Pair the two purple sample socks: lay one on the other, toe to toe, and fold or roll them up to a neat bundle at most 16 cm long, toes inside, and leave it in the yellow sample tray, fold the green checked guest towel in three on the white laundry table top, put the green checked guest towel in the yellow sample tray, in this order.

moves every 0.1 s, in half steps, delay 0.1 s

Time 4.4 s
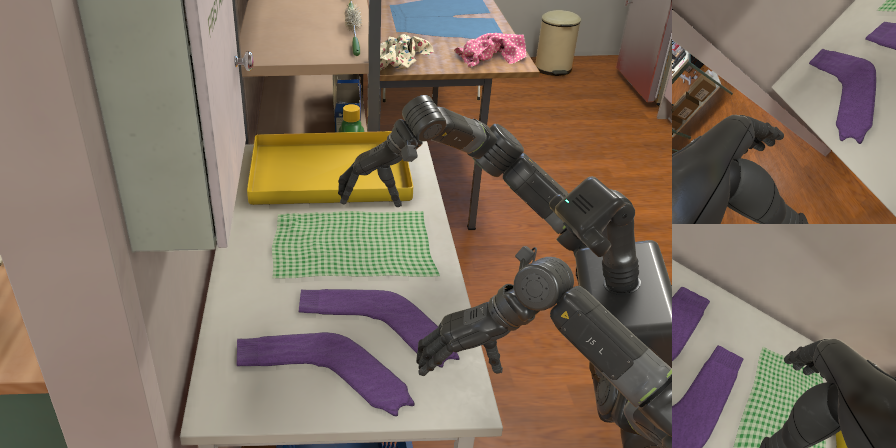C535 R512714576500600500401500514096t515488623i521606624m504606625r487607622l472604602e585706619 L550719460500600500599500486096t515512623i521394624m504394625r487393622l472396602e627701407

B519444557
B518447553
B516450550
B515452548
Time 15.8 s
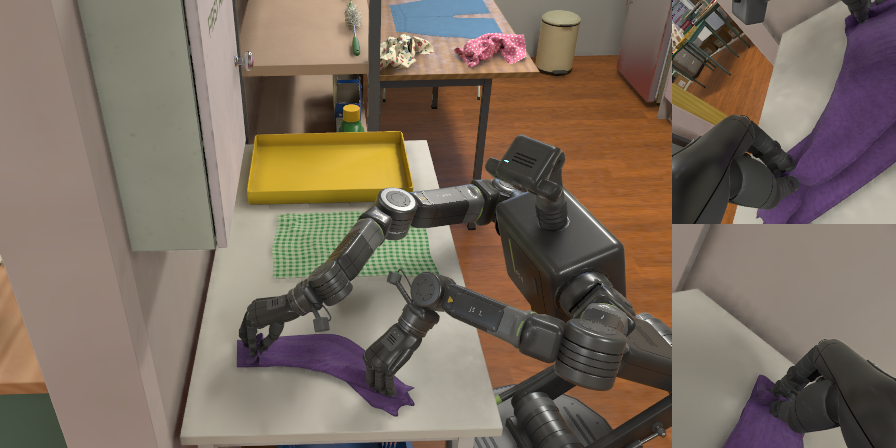C535 R453769519466594496406466491000t515537625i523549625m505549625r488548622l473549610e530735594 L518770495499600500585501553000t515463625i523450626m506451626r488453622l472451609e600712457

hold
L502498500
hold
hold
hold
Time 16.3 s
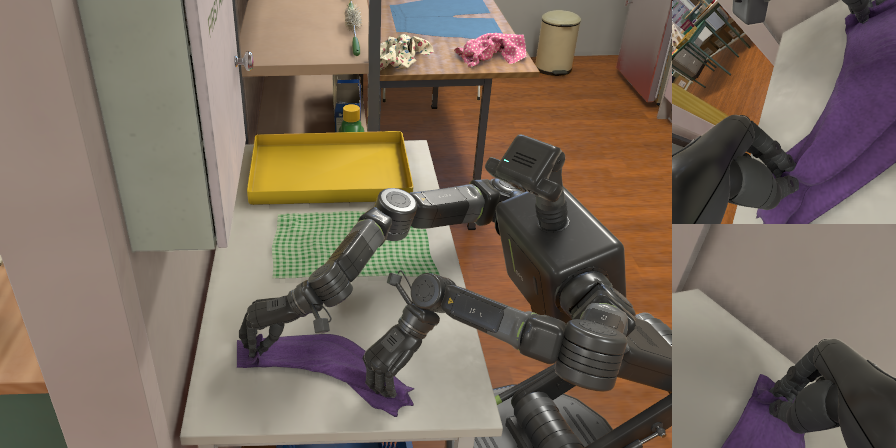C535 R453769519466594496406466491000t515537625i523549625m505549625r488548622l473549610e530736594 L518770495499600500585501553000t515463625i523450626m506451626r488453622l472451609e600712457

R501496504
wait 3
R501492502t503528488i497486494m499495497r500501500l499502500 L501496502t503473488i497515493m499506496r500497500l499498501
R501488502t501512495i498499499m499505499r499508500l499507500 Lt501490495i498499499m498493499r500492500l498489502
R503486503t501494499i500514500m499516501r499521502l499518500 L501494502t500511499i500482500m499477501r499473502l499477501
R503486505t502487500i502513500m500513500r500516500l500520500 L501492502t501520500i501478500m500476500r500474500l501475499
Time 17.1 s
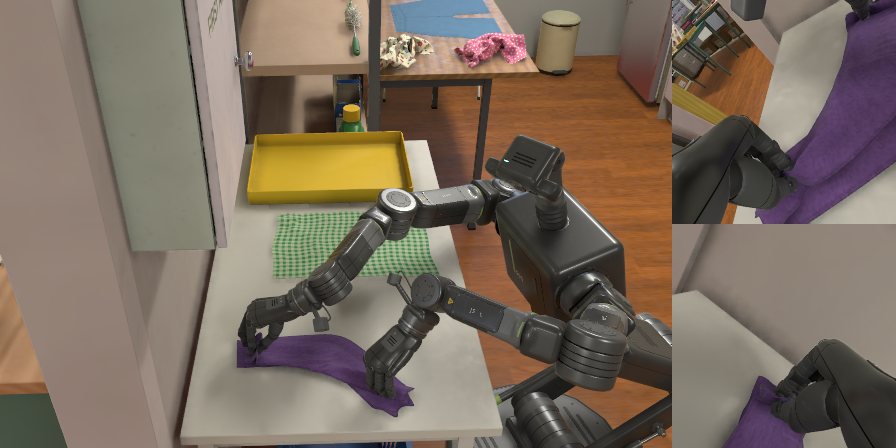C535 R453768519466594496406466491002t514538624i520554626m504556625r487557623l472557610e530735594 L518770495499600500585501553004t515461623i521444626m504442625r487442623l470440611e600712457

R501484504t502484500i501519499m500514500r501508499l501514500 L501488502t500523501i500479499m500482500l502484498
R501482502t500490500i501510499r501506498l501507499 L501486502t500512500i500489499m500493499l502492499
Rt500497500i500504500m500504500 Li500497500m500498500
Rr500504500 Ll500499500
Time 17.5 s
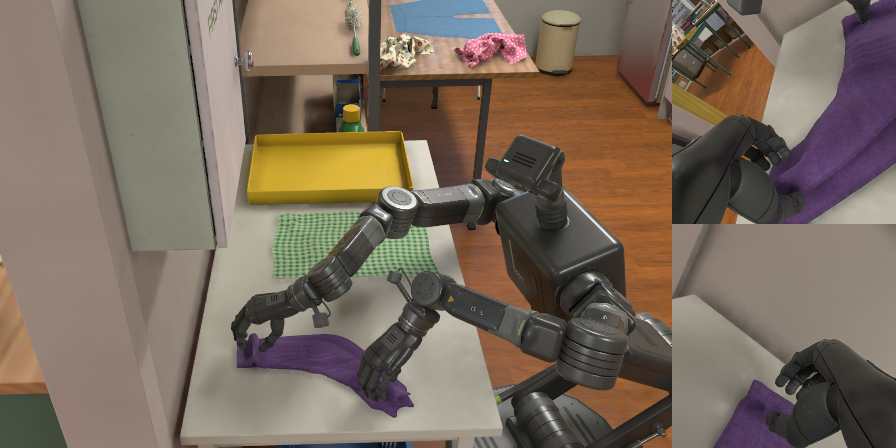C535 R453765519466594496406466491031t515524624i521570625m504570625r488569621l473571609e531734594 L518768495499600500585501553043t515482624i521424625m504425625r488424622l473422610e600712457

Li500501500
Lt500499501
hold
Lt500499500
hold
Re499518496
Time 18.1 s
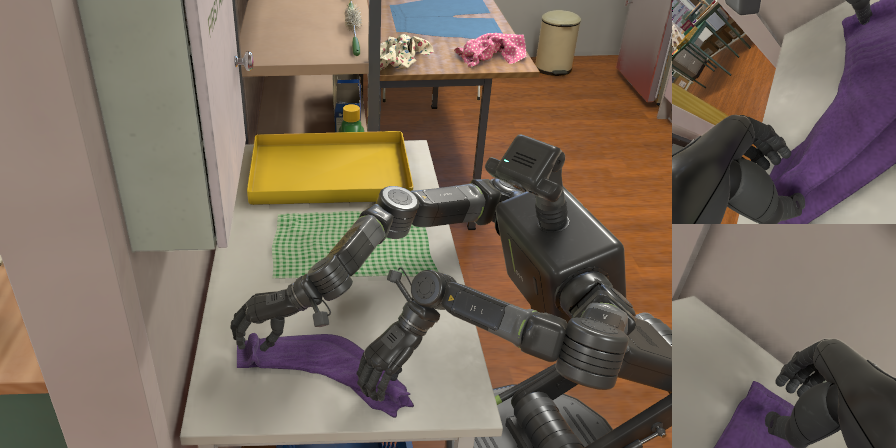C535 R453765519466594496406466491030t515524624i521569626m504569625r488570622l473572609e531734594 L518768495499600500585501553042t515481624i521425625m504424625r488424622l472423609e600712457

R503496505t500499500i500501500m500501500r500501500l500501500 L501496502e494506500
R509490506t500494500i500507500m500507500r500506500l500507500 L501486502e496506499
R519480507t500488500i500512500m500512500r500512500l500512500 L501470502
R537470509500504498500t500486500i500513500m500513500r500513500l500513500 L509446496500506500500
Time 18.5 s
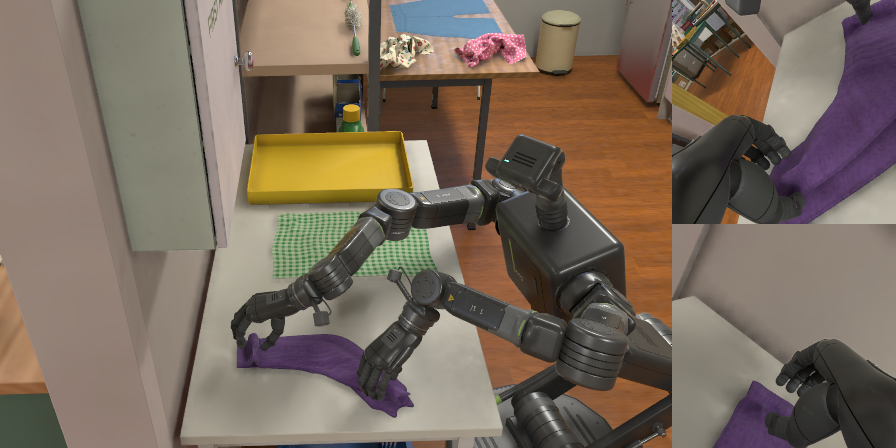C535 R454764520466594496406466491043t515518624i521576626m504576625r488576622l472579609e530735595 L518766495499600500585501553042t515481624i521425625m504424625r488424622l472423609e600712457

R553466509500510494500r500509500l500508500 L519432490500514500500
R565474506499518489500l500504500 L530430481500522500500
R568484499497526487500 L538438472500532500500
R567496494496530484500 L543448468500536498500
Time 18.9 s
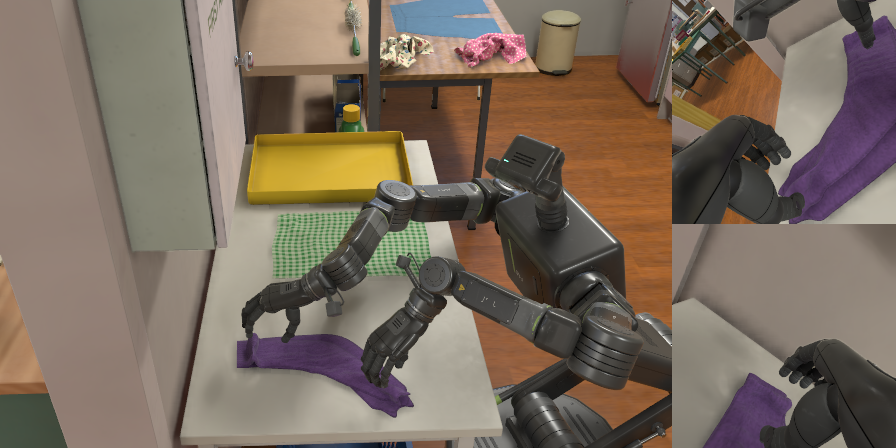C535 R464759521470595498405470500060t515509624i521584626m504584625r488585622l472588609e531730596 L522754492499600500590501544042t515481624i521425625m504424625r488424622l472423609e610711454

R567498494496532483500 L544452466500538498500
R565500496496532483500 L535460474500530500500
R566498498496532483500 L525472484498522500500
R566498498496532483500 L514484493498512500500
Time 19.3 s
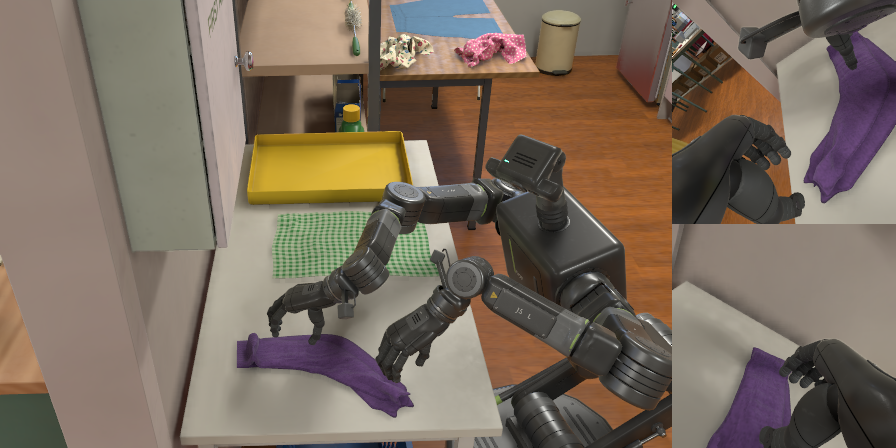C535 R478759519481598501404481522061t515509624i521584626m504584625r488585622l472588609e535728588 L529746485499600500598501522042t515481624i521425625m504424625r488424622l472423609e619715449

R565498498496532483500e527506457
R563500495498530483500e529512458
R561500497498528483500 L501498502500500500500
R550500498497522487500
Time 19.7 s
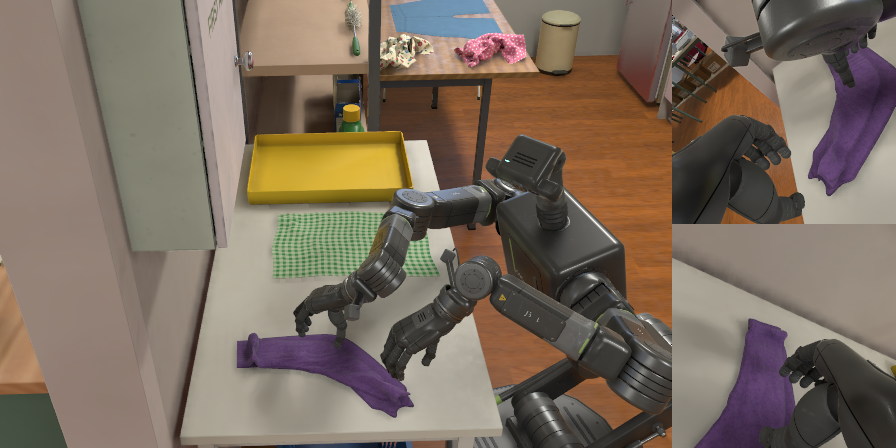C535 R491760518493600501410493542061t515509624i521584626m504584625r488585622l472588609e540729581 L530745485500600500598500518042t515481624i521425625m504424625r488424622l472423609e620716449

R537498501499516489500
R520498503500510494500
R510498502
hold
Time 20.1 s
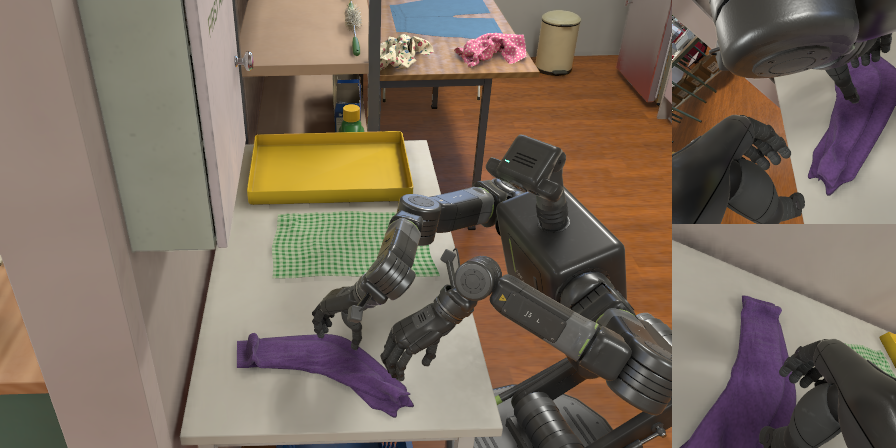C535 R497760517499600500414499552061t515509624i521584626m504584625r488585622l472588609e542729579 L530745485500600500598500518042t515481624i521425625m504424625r488424622l472423609e620716449

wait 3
L501496502
hold
hold
L501496502
hold
hold
R503516505500496500500t500502500m500499500r500499500l500498500
R502534507500492502500t500506500i500496500m500495500r500495500l500495500
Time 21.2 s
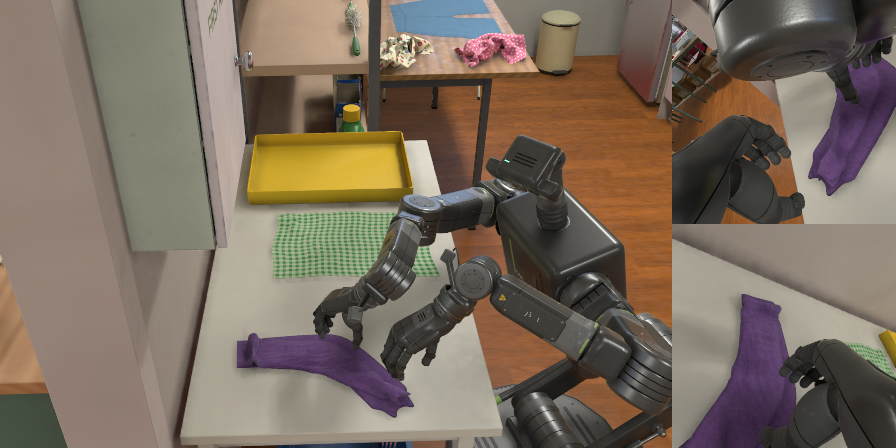C535 R497761517499600501414499551060t515509624i521584626m504584625r488585622l472587609e542729579 L530745485500600500598500518042t515481624i521425625m504424625r488424622l472423609e620716449

R500548506500492500500l500495500e480516522
R500546506500494500500t500505500i500495500m500495500r500495500l500495500e485510517
R503536505500496500500t500504500i500495500m500495500r500495500l500495500e491504510
R503526503t500504500i500495500m500495500r500495500l500495500e496506507
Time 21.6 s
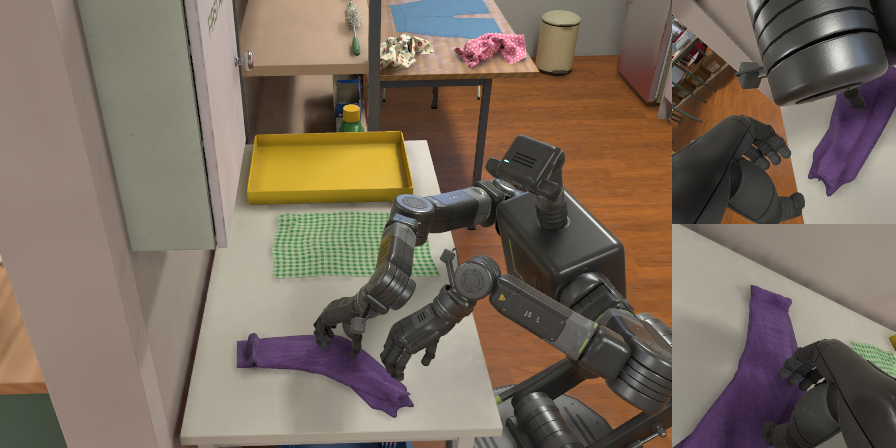C535 R497770518499600501412499547048t515515624i521579626m504578625r488579622l472580609e537732583 L530745485500600500598500518042t515481624i521425625m504424625r488424622l472423609e620716449

R501512502t500504500i500494500m500495500r500495500l500495500e500504498
Rt500504500i500494500m500495500r500495500l500495500e502502499
Rt500504500i500494500m500495500r500495500l500495500
Rt500504500i500494500m500495500r500495500l500495500
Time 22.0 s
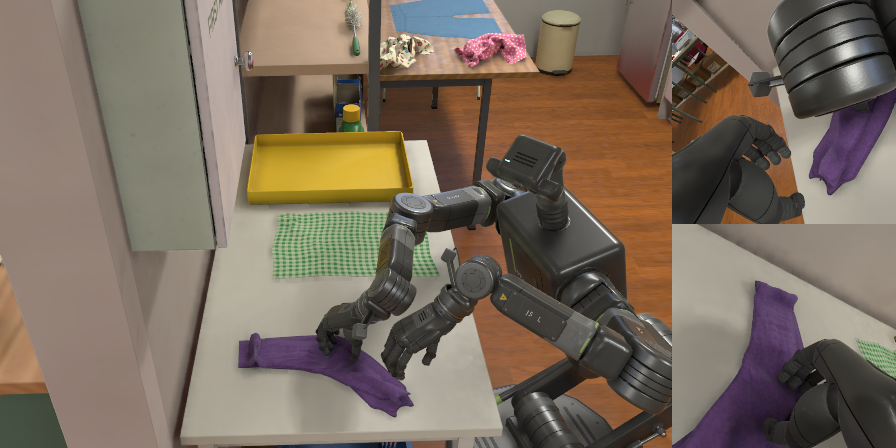C535 R497771518499600500411499547040t515518624i521573626m504572625r488573622l472574609e537731584 L531745485500600500598500518042t515481624i521425625m504424625r488424622l472423609e620716449

Rt500505500i500494500m500495500r500495500l500495500
Rt500505500i500494500m500495500r500495500l500495500
Rt500506500i500493500m500495500r500495500l500495500
Rt500506500i500493500m500495501r500495500l500495500
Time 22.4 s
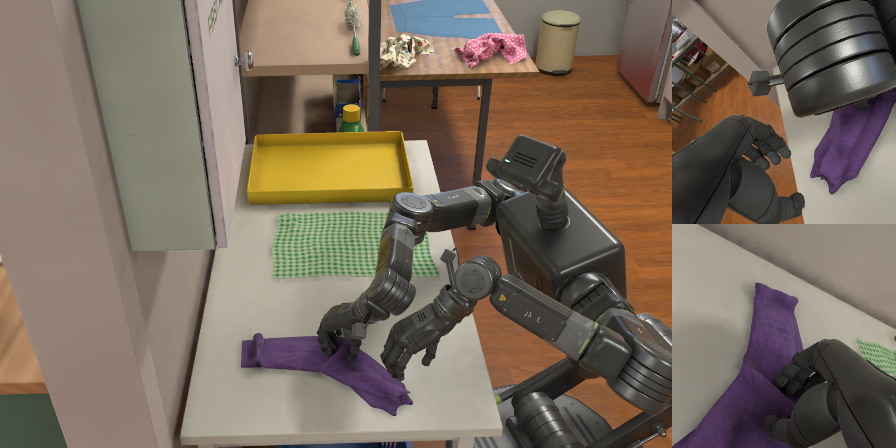C535 R497771518499600500412499547030t515521625i521566626m504566625r488566622l472568609e537731584 L530745485500600500598500518042t515481624i521425625m504424625r488424622l472423609e620716449

Rt500506499i500493499m500496500r500495500l500495500
Rt500506500i500493500m500495500r500495500l500495500
Rt500506500i500494500m500495500r500495500l501495500
Ri500494500m500495500r500495500l501495500
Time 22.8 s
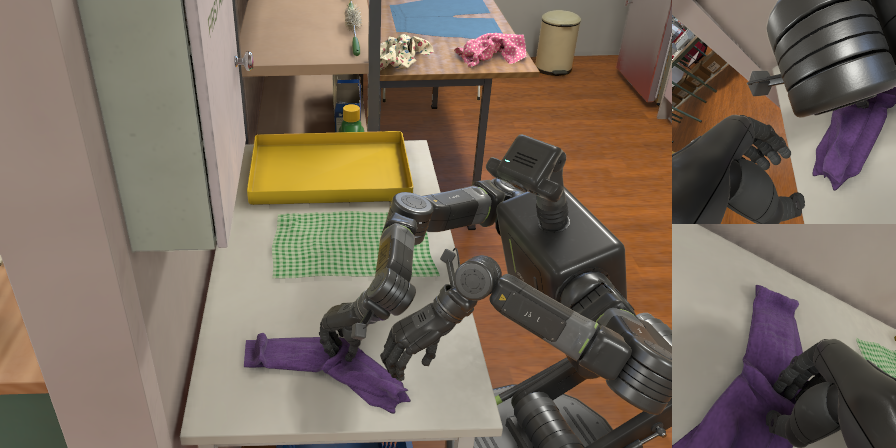C535 R497771518499600500412499547018t515527624i521559626m504560625r488560622l472561609e537731584 L530745485500600500598500518042t515481624i521425625m504424625r488424622l472423609e620716449

Rt500506500i500492499m500495500r500495500l500495500
Rt501507500i500493499m500495500r500495500l500495500
Rt501507499i500493498m500495500r500494500l500495500
Rt501508499i500494498m500495500r500494500l500495500
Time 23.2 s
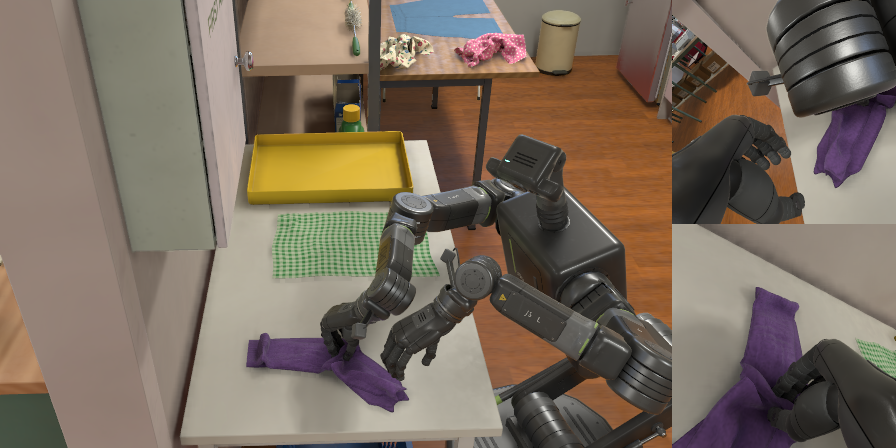C535 R497771518499600500412499547006t514531625i521551626m504553625r488553622l472554609e537731584 L530745485500600500598500518042t515481624i521425625m504424625r488424622l472423609e620716449

Rt501503499m500495500r500494500l500495500
Rt501504499i500497499
Rt502515496i499494498m501497498
Rt503526491i499488495m501495496
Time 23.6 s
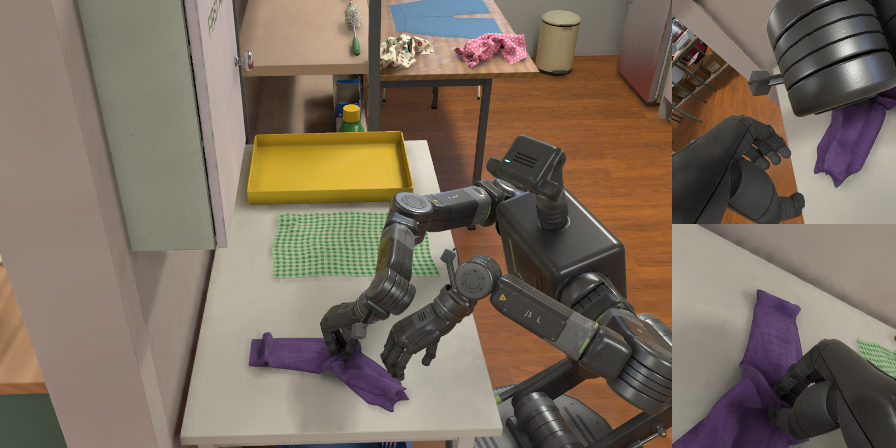C535 R497771518499600500412499547003t514532625i522550626m504551625r488547622l472549609e537731584 L530745485500600500598500518042t515481624i521425625m504424625r488424622l472423609e620716449

Rt504534487i498484493m501493496
hold
hold
R500494506t504532486m500490495
R499478510i497483492
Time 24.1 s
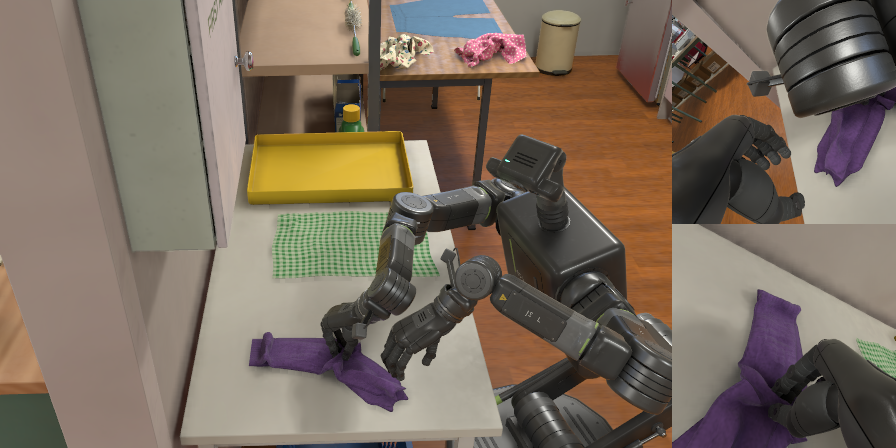C535 R497771518499600501411499547002t515534625i523550626m504551626r488547622l472549609e537731584 L530745485500600500598500518042t515481624i521425625m504424625r488424622l472423609e620716449

R498454518e505466514
R498430526t504532486e508450518
R497418536500498500500 Le497506497
R495416544500494500500i500482492e498448539
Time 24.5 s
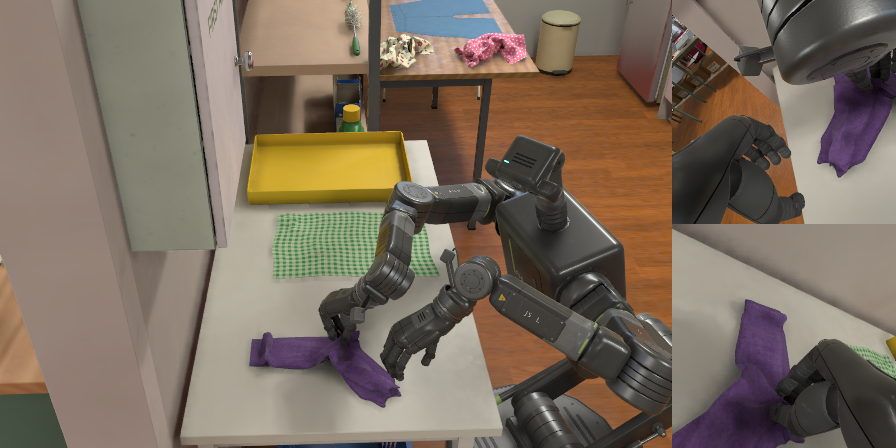C535 R496757524499600501411499546002t513534625i519551626m502551626r488547622l472549609e538723588 L531744485500600500598500518042t515481624i521425625m504424625r488424622l472423609e620716449

R489424561500488500500e491444562
R485428577498482500500e483444584
R483436593500478498500e484446603
R481434598500474500500t504533486e489450611
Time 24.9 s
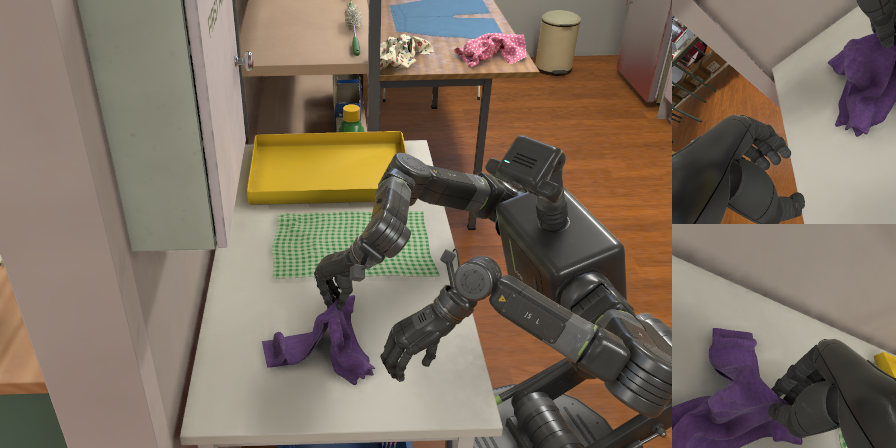C535 R493746536499600500407499536002t515534625i522550626m502551625r488547622l472549609e535712604 L530745485500600500598500518042t515481624i521425625m504424625r488424622l472423609e619717449

R483436601500474500500
R483438599500474498500
R479436598500472498500
R479438598500472500500
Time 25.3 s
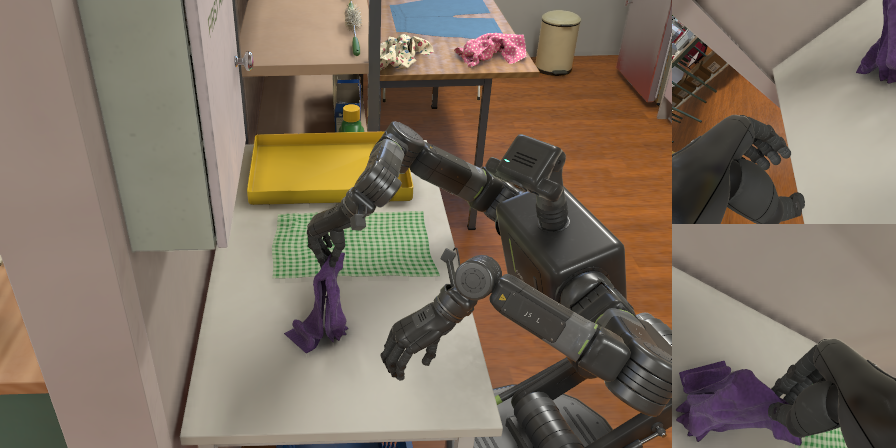C535 R490733556499600500402499518002t515534625i522551626m502551625r488547622l472549609e534706626 L530745485500600500598500518042t515481624i521425625m504424625r488424622l472423609e620717448

R481438600498474500500
R482436603500474500500
R483436601500474498500
R481438598500472500500
